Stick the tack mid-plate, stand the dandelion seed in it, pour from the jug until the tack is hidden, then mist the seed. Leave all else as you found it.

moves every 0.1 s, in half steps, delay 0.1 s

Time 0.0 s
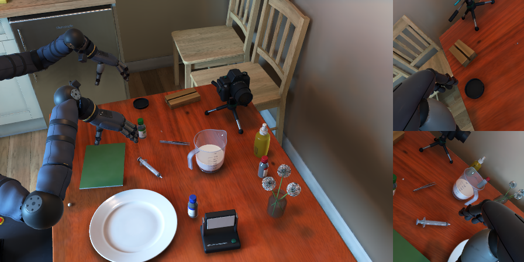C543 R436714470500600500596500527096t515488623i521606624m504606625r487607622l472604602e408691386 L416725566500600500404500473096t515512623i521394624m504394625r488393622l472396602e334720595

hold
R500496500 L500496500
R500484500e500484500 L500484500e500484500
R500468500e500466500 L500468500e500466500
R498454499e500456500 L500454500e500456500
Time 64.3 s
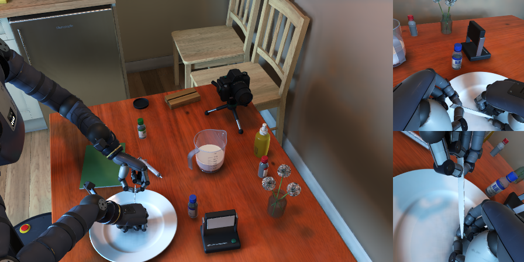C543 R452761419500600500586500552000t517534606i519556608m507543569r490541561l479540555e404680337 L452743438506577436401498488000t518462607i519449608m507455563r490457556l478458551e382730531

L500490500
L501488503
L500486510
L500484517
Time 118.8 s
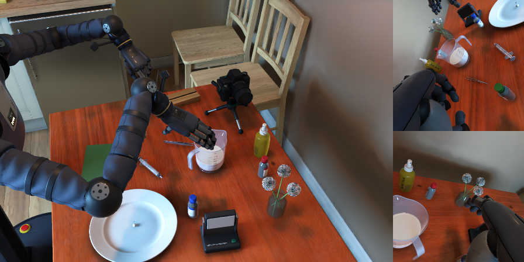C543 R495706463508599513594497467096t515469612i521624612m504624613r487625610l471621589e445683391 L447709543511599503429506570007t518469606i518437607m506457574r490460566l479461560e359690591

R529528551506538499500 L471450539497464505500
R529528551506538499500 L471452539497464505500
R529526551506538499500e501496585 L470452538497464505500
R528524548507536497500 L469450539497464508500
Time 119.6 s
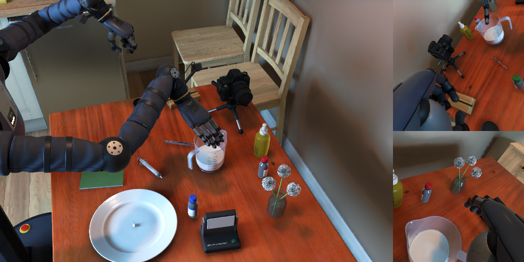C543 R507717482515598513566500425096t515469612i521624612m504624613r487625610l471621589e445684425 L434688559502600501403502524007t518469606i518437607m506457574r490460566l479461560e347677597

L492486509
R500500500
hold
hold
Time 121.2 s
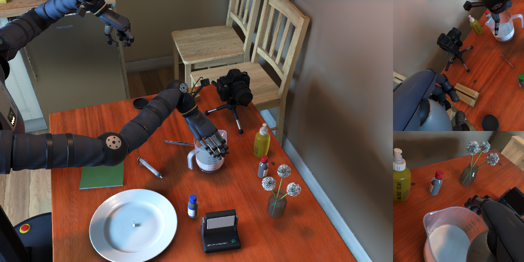C543 R512735486516598513564500423096t515469612i521624612m504624613r487625610l471621589e441689434 L431684562500600500401500515007t518469606i518437607m506457574r490460566l479461560e345675598

Rt500505503i500495504m500497503r500495504l501497503
Ri500494504m500496504r500494504l501496504
Ri500494505m500496504r500494504
Ri500494504m500495504r500494504l500496504
Rt500501501i500494504m500494504r500495503l500496504
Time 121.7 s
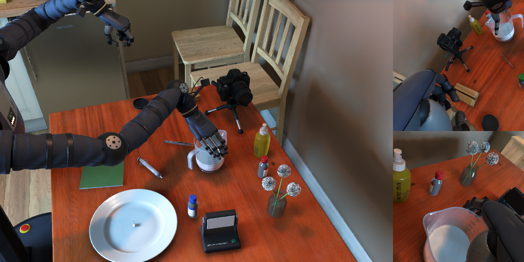C543 R512734486516598513564500423096t515473615i521619616m504621617r487620614l472617592e441689434 L431684562500600500401500515007t518469606i518437607m506457574r490460566l479461560e345675598

Rt500502501i500492505m500494504r500495503l500496504
Rt500503502i500498501m500494504r500495503l500495504
Rt500504502i500499500m500494503r500496503l500495504
Rt500504502m500494503r500496503
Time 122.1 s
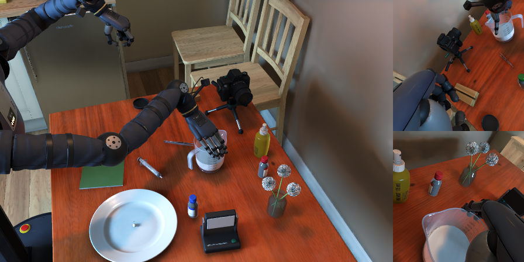C543 R512734486516598513564499423096t515476616i521615620m504614622r487613618l472612597e441689433 L431684562500600500401500515007t518469606i518437607m506457574r490460566l479461560e345675598

Rt500504503m500494503r500495503l500496503
Rt500504502m500499500r500494502l500493505
Rt500503502m500500499r500494501
Rt500506503r500495500
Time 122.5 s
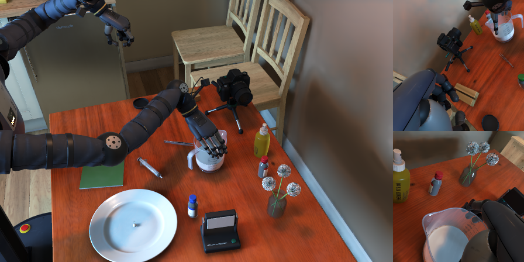C543 R512734486516598513564499423096t515481620i521615619m504610624r487608621l472606601e441689433 L431684562500600500401500515007t518469606i518437607m506457574r490460566l479461560e345675598

Rr500499500
Ri500498501r500501500l500502499
Rt500514503i500492503m500496501
Rt500528505i499485505m500491502
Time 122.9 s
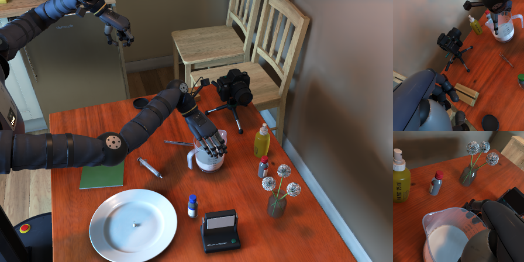C543 R512734486516598513564500423096t515482621i521615619m504611623r487607621l471603603e441689433 L431684562500600500401500515007t518469606i518437607m506457574r490460566l479461560e345675598

Rt500520504i499489504m500493502r501498501
Rt499517503i499489504m500491502r501494502
Rt499516503i499488504r501493502
Rt499518503r501493502
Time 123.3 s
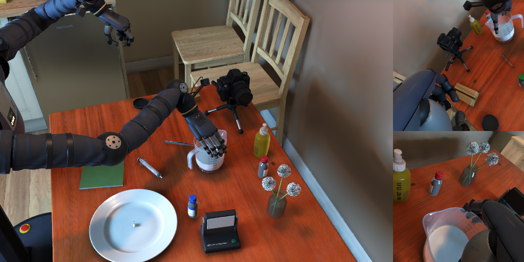C543 R512734486516598513564499423096t516489622i521612620m504610623r487607621l471604602e441689434 L431684562500600500401500515007t518469606i518437607m506457574r490460566l479461560e345675598

Rt499520503m501491501
Rt499522503i500488504
R500500500
R501494498t498522503i499486504m501489501r501493502
R501486498t498523503i499485505
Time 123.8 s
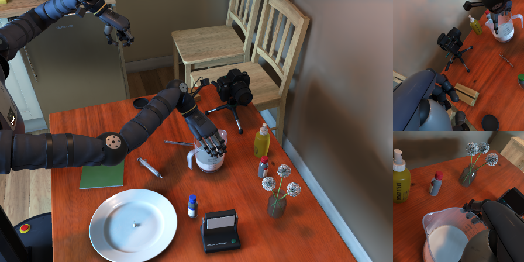C543 R512734487516598513564499423096t516490623i522612620m504610623r487606622l471604602e441689434 L431684562500600500401500515007t518469606i518437607m506457574r490460566l479461560e345675598

R501466498t497524503i499484505m501488502
R499446502501498498500t497526503e511474491
R496440499500492500500t497527503i499482505m501487502
R492450494500484500500t498529503
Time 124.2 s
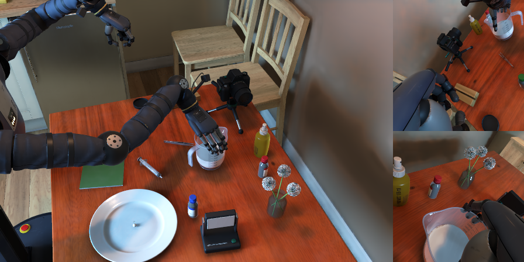C543 R512728486516598513564500423096t516489623i522613620m504611623r487607622l471604602e443686432 L431684562500600500401500515007t518469606i518437607m506457574r490460566l479461560e345675598

R492470490500474500500
R489488488500466500500t498531503i499481506m501486502r501491502
R486498488499462502500
R488496489500462500500
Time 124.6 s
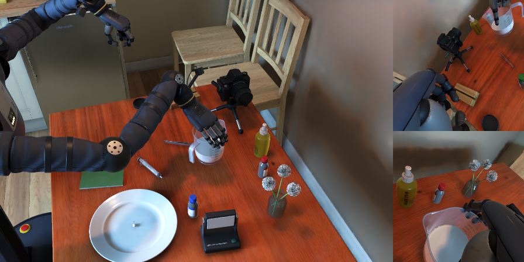C543 R511722485514598516577499436096t515489623i522612620m504611624r487607622l471604602e445686423 L431684562500600500401500515007t518469606i518437607m506457574r490460566l479461560e345676598

R488496489502462501500
R486496488502462501500e502502443
R487496487500462500500e499500444
R487494487500462500500e497502447
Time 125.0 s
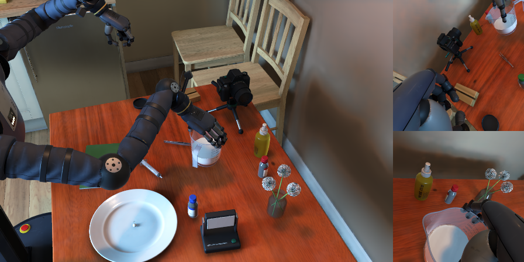C543 R508722483509598519590500457096t515489623i522613620m504610624r487607622l471604602e446688411 L431684562500600500401500515007t518469606i518437607m506457574r490460566l479461560e345675598

R487496487500462500500e496502449
R489496488500462500500e495500451
R490494486500462500500
R488492485500462500500
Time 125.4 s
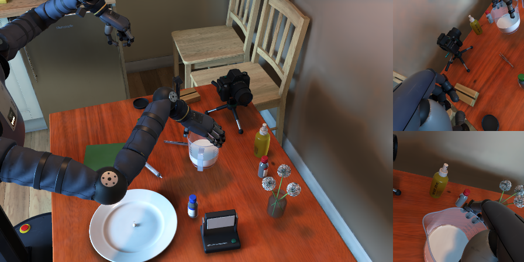C543 R505722480503598520599500488096t515489623i522613620m504610624r487607622l471604602e445688400 L431684562500600500401500515007t518469606i518437607m506457574r490460566l479461560e345675598

R488492485500462500500t497531502
R488492485500462500500
R488492485500462500500
R490492483502462501500
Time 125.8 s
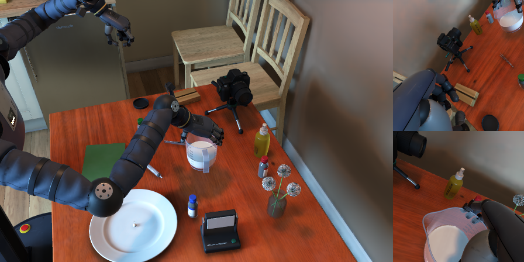C543 R503721477497598520599500517096t515490623i522613620m504611624r487607622l471604602e444688391 L431684562500600500401500515007t518469606i518437607m506457574r490460566l479461560e345675598

R490492483502462501500t496529502i498479505m501484502r502490502
R488492485500462500500
R488492485500462500500
R488492485500462500500e496488478
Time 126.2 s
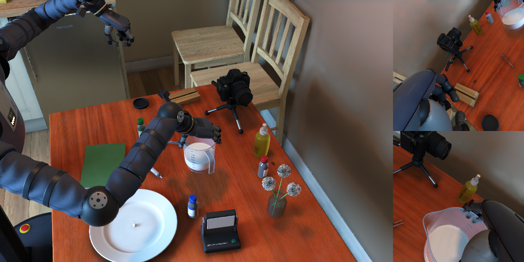C543 R500720473491598518590500544096t515490623i521613620m504611624r487607621l471604602e442688385 L431684562500600500401500515007t518469606i518437607m506457574r490460566l479461560e345675598

R490492483500462500500
R488492485500462500500
R488492485500462500500
R488492485500462500500
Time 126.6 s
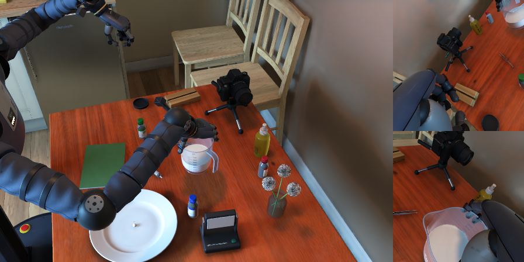C543 R498719470486598515573500568096t515490623i521612620m504611624r487607621l471604602e442686382 L431684562500600500401500515007t518469606i518437607m506457574r490460566l479461560e345675598

R488492485500462500500
R487494487500462500500
R487492487501462498500
R488492485500462500500
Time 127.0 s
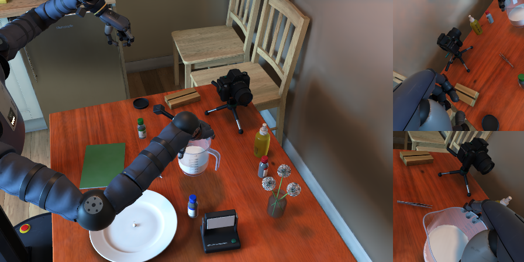C543 R495718467482598510551500586096t515490623i521612620m504611624r487607621l471604602e442686382 L431684562500600500401500515007t518469606i518437607m506457574r490460566l479461560e345675598

R488492485500462500500t496528502i499480506r502489503
R490492486500462500500
R487492487500462500500
R487492487500462500500
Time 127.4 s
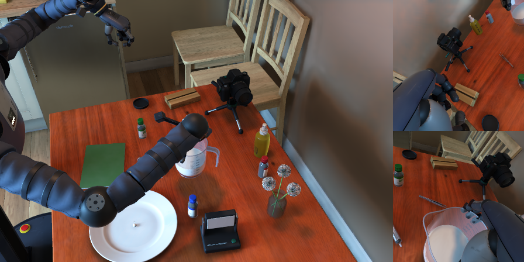C543 R493717463480598505525500597096t515490623i521613620m504611624r487607621l471604602e443686384 L431684562500600500401500515007t518469606i518437607m506457574r490460566l479461560e345675598

R488492485500462500500
R488492485500462500500
R487492487500462500500
R487492487500462500500
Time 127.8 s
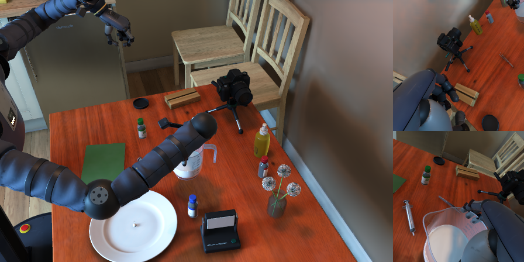C543 R490716460479598499496500600096t515490623i522613620m504611624r487607622l471604602e444684389 L431684562500600500401500515007t518469606i518437607m506457574r490460566l479461560e345675598

R485494487500462500500
R483498486500462500500
R480500487501462498500t496527502i498479506r502488503e502490508
R477502484502462497500
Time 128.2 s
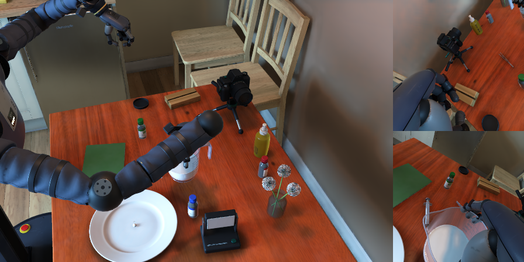C543 R487716457480598494468500595096t515490623i522613620m504611624r487607622l471604602e446683393 L431684562500600500401500515007t518469606i518437607m506457574r490460566l479461560e345675598

R472506484503462495500
R468512483503464495500
R465516484504464493500
R462518484506464492500
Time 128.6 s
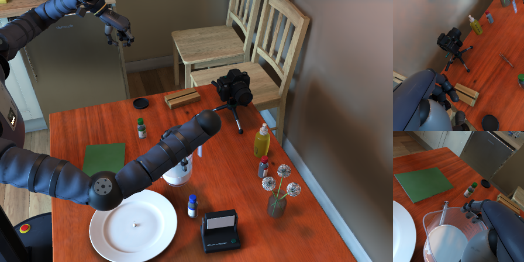C543 R482718453486599491442499582096t515490623i521613620m504611624r487607622l471604602e445683392 L431684562500600500401500515007t518469606i518437607m506457574r490460566l479461560e345675598

R461518483507464493500
R462518484508466491500
R470516487512472489500t495526502
R478514490517482485500
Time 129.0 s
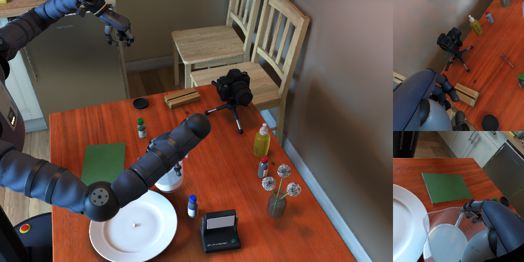C543 R475722450494600494423500563096t515490623i521613620m504611624r487607622l471604602e443687387 L431684562500600500401500515007t518469606i518437607m506457574r490460566l479461560e345675598

R485514490525490481500
R490514491529496479500e468518440
R492516490532500478500e464520439
R494518491533500479500e459518439
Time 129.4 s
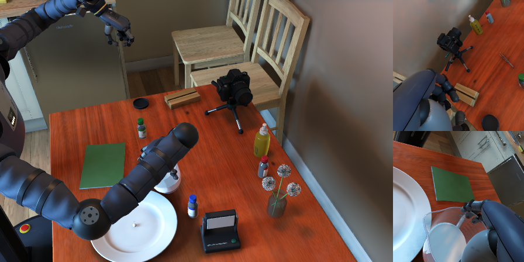C543 R472726448508599510417501556096t515490623i521613620m504611624r487607622l471604602e438691377 L431684562500600500401500515007t518469606i518437607m506457574r490460566l479461560e345675598

R492520490533500479500e456522444
R492518490531500480500e454522447
R492516490524500482500
R496512492519500486500
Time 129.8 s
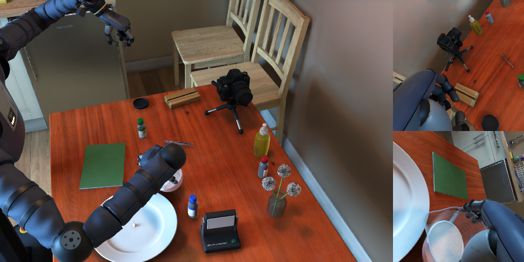C543 R471730447522592533417500556096t515490623i521613620m504611624r487607622l471604602e429696365 L431684562500600500401500515007t518469606i518437607m506457574r490460566l479461560e345675598

hold
R498500499504500498500
hold
hold
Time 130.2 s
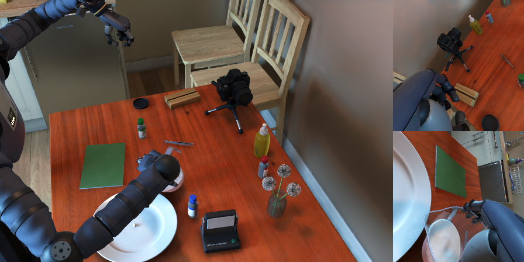C543 R471732446528587541417500556096t515490623i521613620m504611624r487607622l471604602e425697361 L431684562500600500401500515007t518469606i518437607m506457574r490460566l479461560e345675598

R498496499501500498500
hold
Ri499478506m501483502r502487503
hold
